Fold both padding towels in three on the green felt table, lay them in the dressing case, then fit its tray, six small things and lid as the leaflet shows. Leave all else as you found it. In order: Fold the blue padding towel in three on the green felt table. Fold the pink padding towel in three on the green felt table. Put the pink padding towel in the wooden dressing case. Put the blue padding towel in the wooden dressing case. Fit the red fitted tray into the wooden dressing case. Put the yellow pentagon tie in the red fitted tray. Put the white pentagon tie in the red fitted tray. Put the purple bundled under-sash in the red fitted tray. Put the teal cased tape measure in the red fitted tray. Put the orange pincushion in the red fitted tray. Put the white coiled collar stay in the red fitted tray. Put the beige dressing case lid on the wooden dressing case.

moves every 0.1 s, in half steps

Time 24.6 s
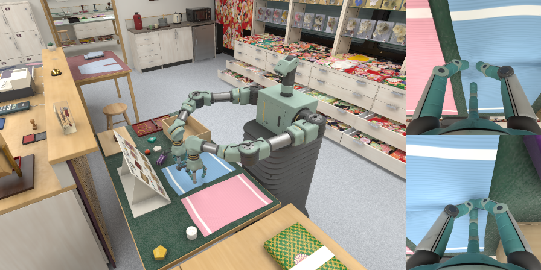C533 R450735543500600500501500600002t500498647i506507646m486508647e479658605 L474730504499600500414499551037t500514646i516491647m460477647e539667477

Li496502499
L502500499i497502499
L502508499
L503518501
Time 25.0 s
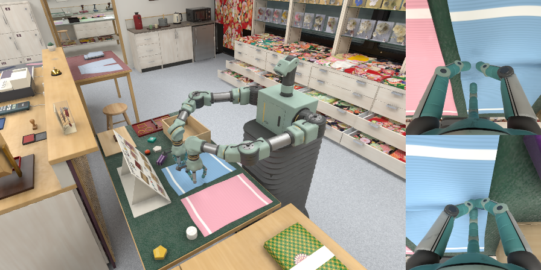C533 R450735543500600500501500600002t500498647i506507646m486508647e479658605 L474731504499600500414499551035t500514646i512493647m458476647e539667478

L504524500
L504522498
L504514498
hold
